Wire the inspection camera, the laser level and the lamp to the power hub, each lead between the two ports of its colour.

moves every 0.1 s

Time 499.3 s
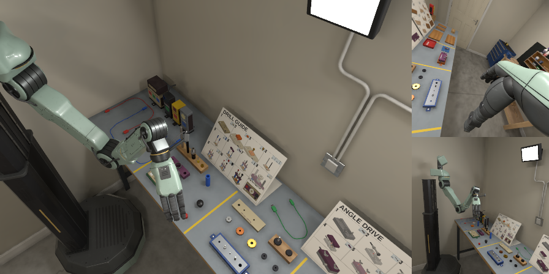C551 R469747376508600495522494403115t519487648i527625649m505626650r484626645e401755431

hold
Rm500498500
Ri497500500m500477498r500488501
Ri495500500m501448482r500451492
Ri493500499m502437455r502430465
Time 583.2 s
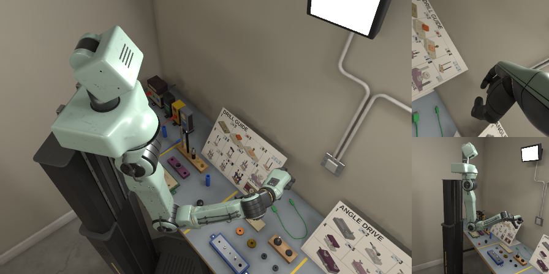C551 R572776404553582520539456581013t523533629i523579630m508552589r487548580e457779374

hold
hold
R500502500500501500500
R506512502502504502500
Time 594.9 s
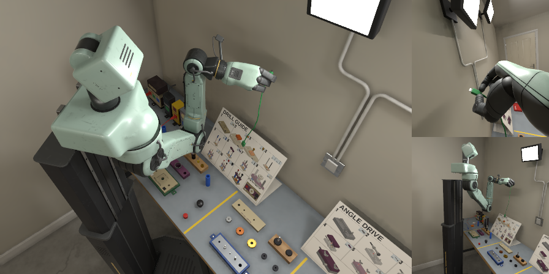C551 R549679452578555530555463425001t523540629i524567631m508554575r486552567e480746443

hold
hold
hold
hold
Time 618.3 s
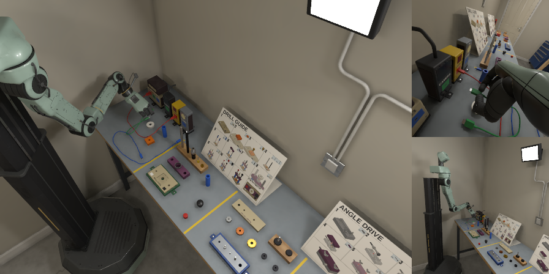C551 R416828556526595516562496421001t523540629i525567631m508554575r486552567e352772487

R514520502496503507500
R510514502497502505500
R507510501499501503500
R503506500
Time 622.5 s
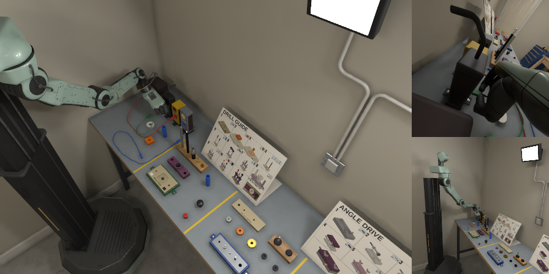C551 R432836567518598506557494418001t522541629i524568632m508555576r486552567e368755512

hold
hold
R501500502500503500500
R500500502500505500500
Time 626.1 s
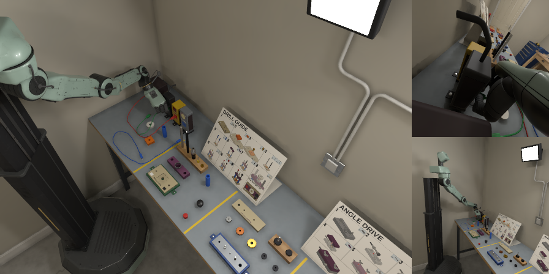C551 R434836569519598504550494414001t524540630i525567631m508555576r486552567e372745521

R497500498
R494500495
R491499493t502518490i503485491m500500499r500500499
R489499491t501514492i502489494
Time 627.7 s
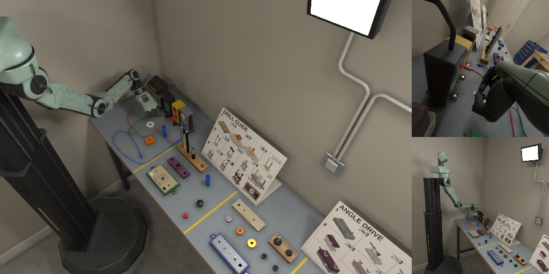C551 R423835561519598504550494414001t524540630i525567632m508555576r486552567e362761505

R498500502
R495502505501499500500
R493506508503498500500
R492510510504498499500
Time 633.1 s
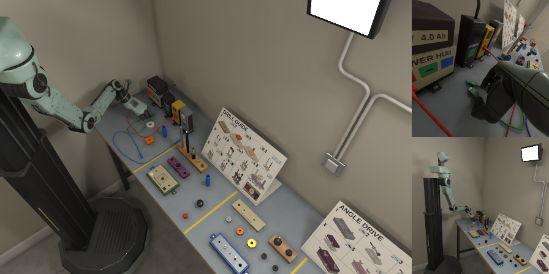C551 R404846570512597520585500447014t522533629i523580631m508552589r487548579e350771490

R500510502501495500500
R500509501
R500507499
R500504500
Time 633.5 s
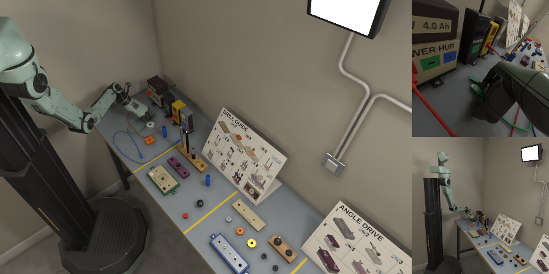C551 R404850570512597521587500450014t522533629i523580631m508552589r487548579e350772489

R499502500
R499500501
R497500503
R495500506
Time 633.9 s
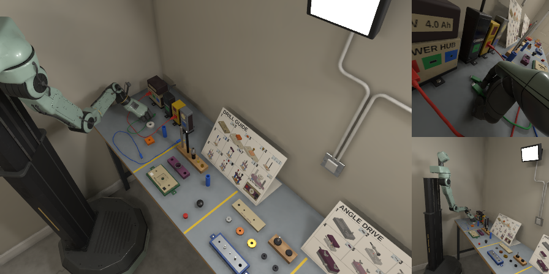C551 R403850571512597521587500450014t522533629i523580631m508552589r487548579e349771490

R492500509
R490500511
R489500513
R489499513
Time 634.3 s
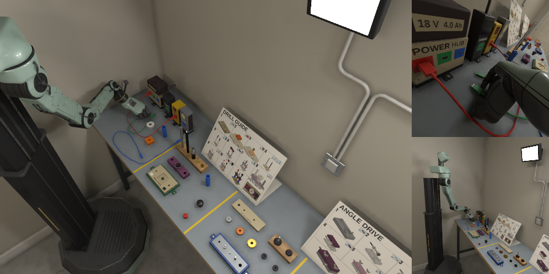C551 R398850576512597521587500450014t522533629i523580631m508552589r487548579e349769495

R493494508
R498488503
R503488495
R508490490
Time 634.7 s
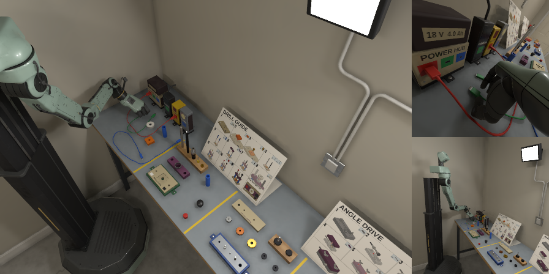C551 R398846576512597521587500450014t522533629i523580631m508552589r487548579e348769495

R510494488
R511497487
R512499486
R511499486
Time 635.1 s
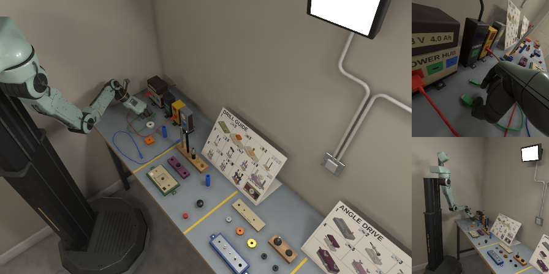C551 R403844571512597521587500450014t522533629i523580631m508552589r487548579e349772489

R511498486
R511498486
R510499488
R508499490
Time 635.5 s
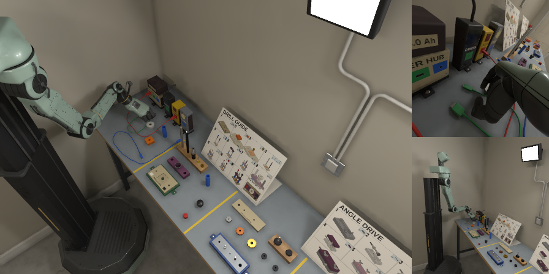C551 R408844565512597521587501450014t522533629i523580631m508552589r487548579e350774483

R507499492
R506499493
R504500495500501500500
R502500497
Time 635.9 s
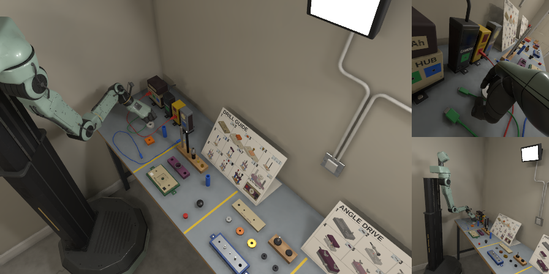C551 R410843562512597521586501449014t522533629i523580631m508552589r487548579e350775481

R501500498
hold
R500500500
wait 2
R505502508499499500500
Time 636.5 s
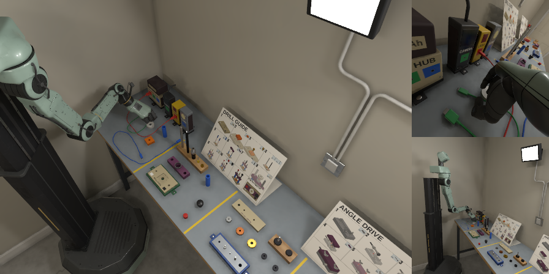C551 R410843562512597521586500449014t522533629i523580631m508552589r487548579e350775481

R510504516499498500500
R510508517499497500500
R508512513
R504513506
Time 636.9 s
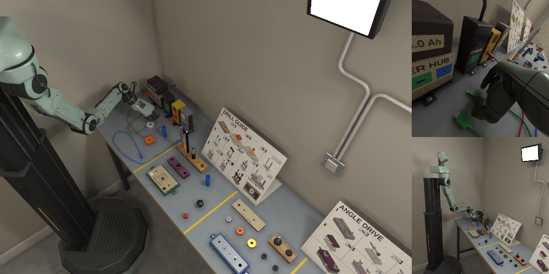C551 R414847569511597520588500452014t522533629i523580631m508552589r487548579e353772489

R501511501500500500500
R499508499
R500504500
R500502500
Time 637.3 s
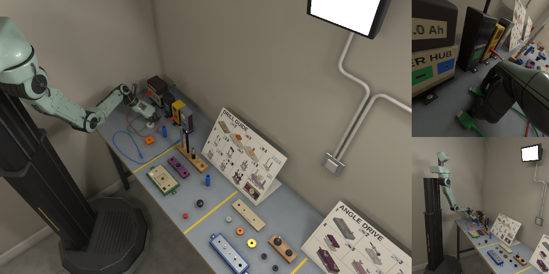C551 R414851569511597520588500452014t522533629i523580631m508552589r487548579e354771491

R500502500
hold
hold
Rt500503500i500496500
Rt500505500i501495500
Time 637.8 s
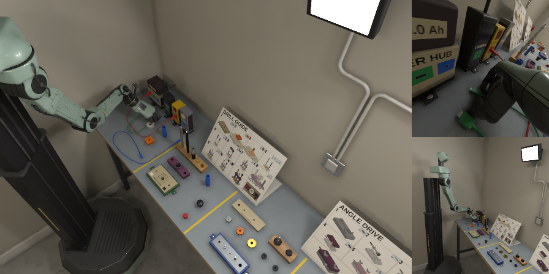C551 R414851569511597520588500452011t522534628i523578630m508552589r487548579e354771491

Ri501495500
Ri501495500
Ri500495500
Ri500495500
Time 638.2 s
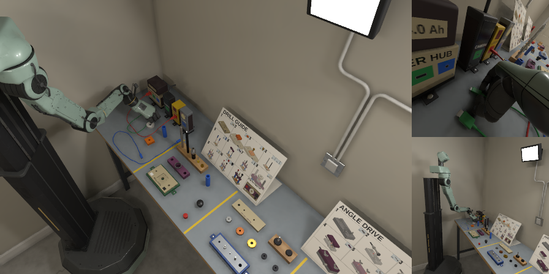C551 R414851569511597520588500452004t523538628i524571630m508552589r487548579e354771491

Rt499502500i500495500
Rt500503500i501495500
Rt500499501i500499500
Rt501506497i501494496m500500498r500500499
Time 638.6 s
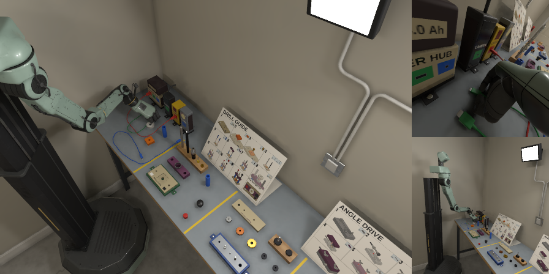C551 R414851569511597520588500452002t522539628i524569631m508552589r487548579e354771491

Rt501513494i502487492m500500496r500500496
Rt502519490i504483489
Rt502518492m500500496r500500496
Rt503519491i504482489m500500496r500500497
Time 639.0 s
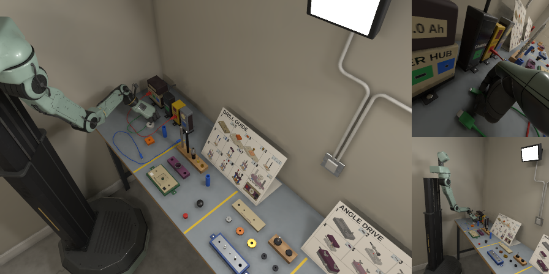C551 R414851569511597520588500452001t522540627i525568630m508553584r487548575e354771491

Rt502517492i503483490m500500496r500500497
Rt502519491i504481489m500500496r500501497
Rm500500496r500501497
Rm500500496r500501497
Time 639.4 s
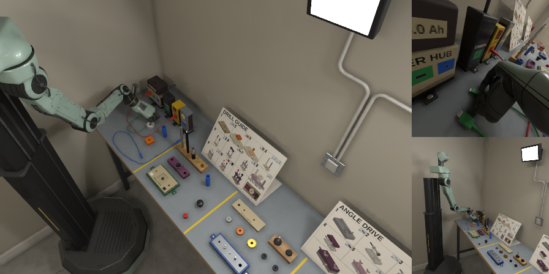C551 R414851569511597520588500452001t522541628i525568631m508553579r487549571e354771491

R500500500r500501497
R500497499500501501500t503519490m500501498
R501491499500503501500t503517491i503483489m500501498r500501498
R502486499500505500500t503513494i503487492m500501498r500501498
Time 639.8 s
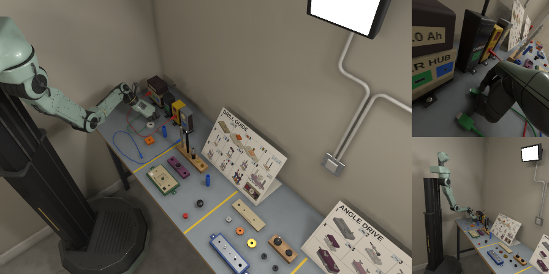C551 R415848569511597519586500449001t522541628i526568631m508554576r486551568e354771490

R502483498500507500500t502509496i501491494m500501498r500501498
R503483495499508500500t501508497i499491495r500501499
R505484492499510500500t501509496i499490494r500501500
R506485488500512500500t502511495i502488493m500500501
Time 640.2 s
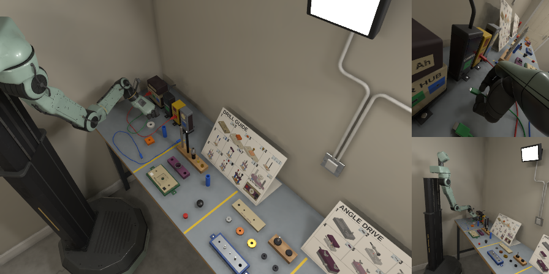C551 R416841566514598517578500438001t523540628i524568631m508554574r486552566e354770491

R506487484499513500500t502513494i503487492r500500501
R505490481498513500500t502515493i503485491
R505491483498512500500t502517491i503483489
R505493488498510500500t502519490i502481487
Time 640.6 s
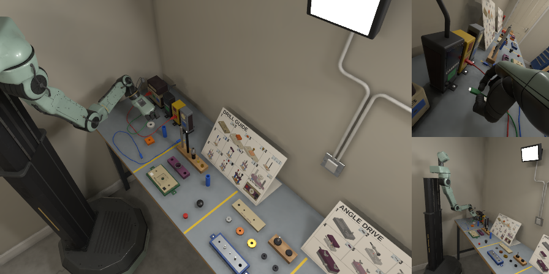C551 R419837558517598513565499424001t523541628i526568631m508554575r486552567e356770491

R505495495498508500500
R506498500498506500500t503517492i503483489
R506500503t503513494i502486492m500500499r500500499
R504500503500501500500t503508496i502490494r500501499
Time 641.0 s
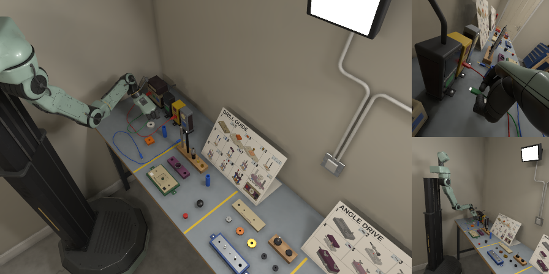C551 R421836558517598510560497420001t522541628i524568631m508554575r486552567e358768495

R502500501i502491495
hold
Rt501508497m500500501r500499501
hold
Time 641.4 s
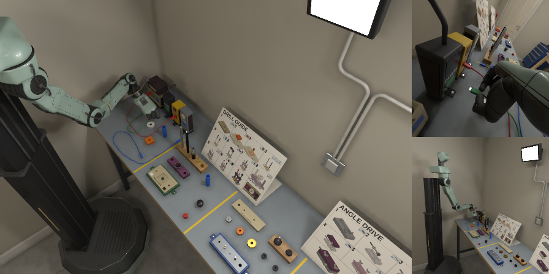C551 R421836558517598510560498420001t523540628i525568631m508554575r486552567e358768496

hold
hold
R500500500
R503500503
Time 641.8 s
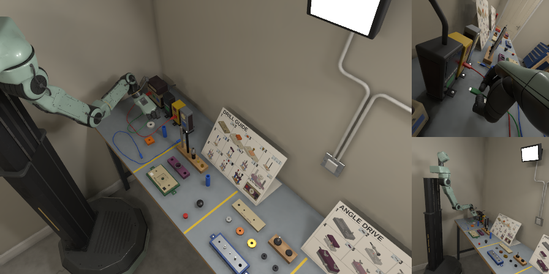C551 R421836558517598510560498420001t523540628i525568631m508554575r486552567e358768496

R508500507499500500500
R512500510
R513500512499499500500
R513500511t501509496i502491494
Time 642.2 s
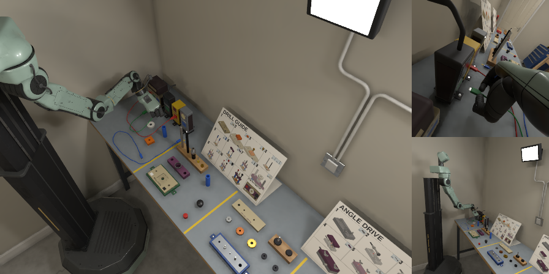C551 R427836563517598509560496420001t523540628i525568631m508554575r486552567e362764501

R511499509t501511495i502489493
R508499507
R506500505499500500500t501508497i501491495
R505500504
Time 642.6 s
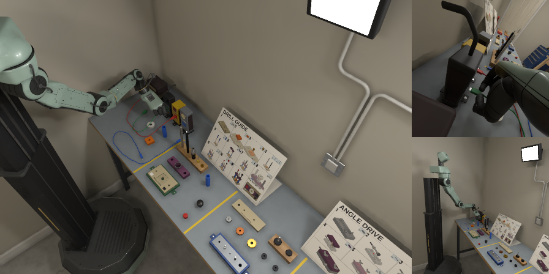C551 R430836566517598508560496420001t523540628i524568631m508554575r486552567e365760507

R503500503
R502499502
R502499502
R503500501
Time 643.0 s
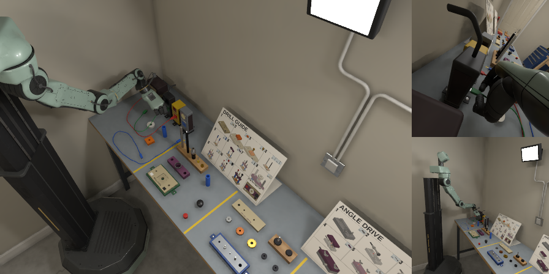C551 R431836567517598508560496420002t523540628i524568631m508554575r486552567e366758508

R503500502
Rt502510496i502490494
R502500503t502512494i502488492
Rt503514493i503486491
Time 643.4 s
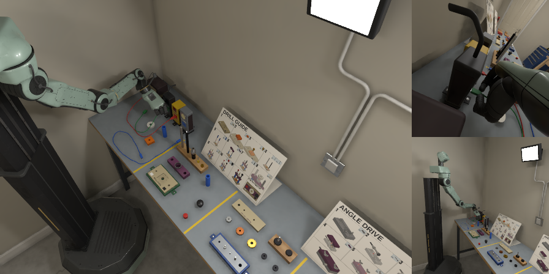C551 R432836567517598508560496420001t522540628i524568631m508554575r486552567e366757509

R503499503t503516492i504484490
Rt503518491i504482489
R502499503t503519490i504482488
Rt504519490
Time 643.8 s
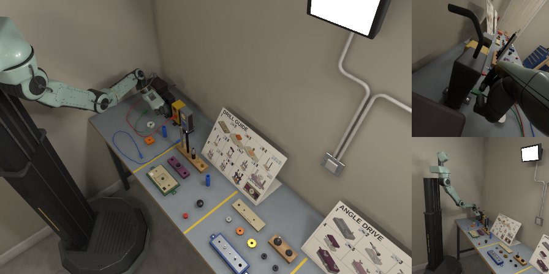C551 R432836567517598508560496420001t522541628i524568631m508554575r486552567e367757509

hold
hold
hold
hold
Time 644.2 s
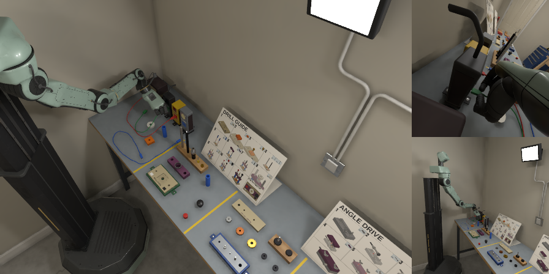C551 R432836567517598508560496420001t522541628i525568631m508554575r486552567e367757509

hold
hold
hold
hold
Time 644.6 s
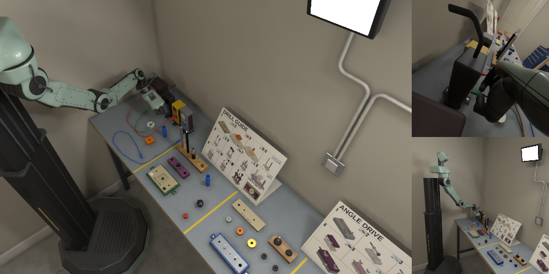C551 R432836567517598508560496420001t522541628i525568631m508554575r486552567e367757509

hold
hold
hold
hold
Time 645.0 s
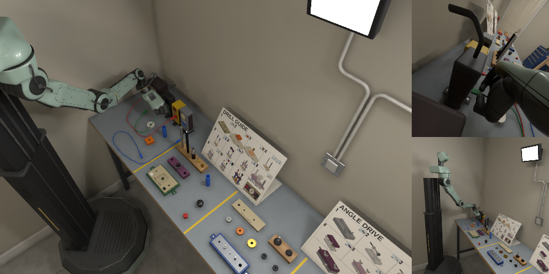C551 R432836567517598508560496420001t522541628i525567630m508554575r486552567e367757509

R500499501
R499499500
R498500499
R497500498t504515493i503486491
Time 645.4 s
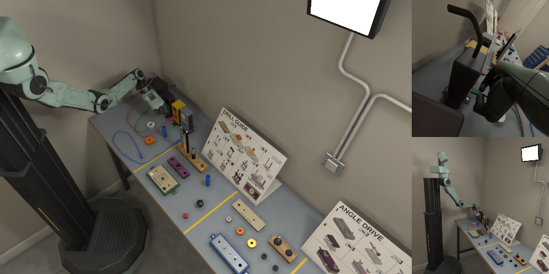C551 R431836567517598508560496420001t522541628i525567630m508554575r486552567e366758508

R498501498t503510495i502489494m500500499r500501499
R499502498t502508497i501492496
hold
R501501500m500500501r500499500
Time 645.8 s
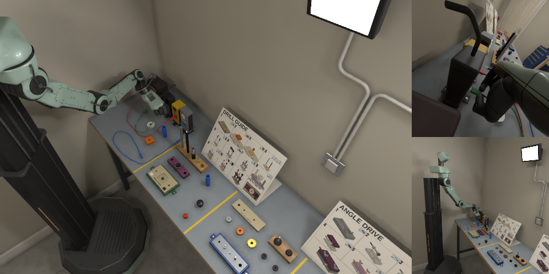C551 R431837566517598508560496420001t523540628i525567630m508554574r486553566e366759508

R502500501
R502499502
R502500502
R503500502
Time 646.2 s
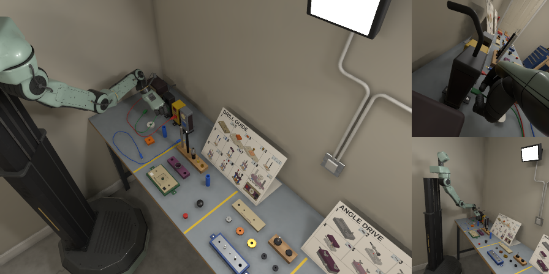C551 R432837566517598508560496420001t523540628i525567630m508554576r486552566e366758509

Rt502510495i502490495r500500501
R503499503t503512494i503488493
Rt503514493i503487492
Rt503516492i502485490
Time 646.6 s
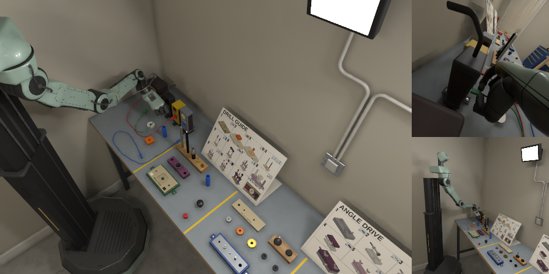C551 R432837566517598507560495420001t523541628i528568631m508554576r486552567e367757509

Rt504517491i501482488
Rt504518491i500481488
hold
Ri503482488
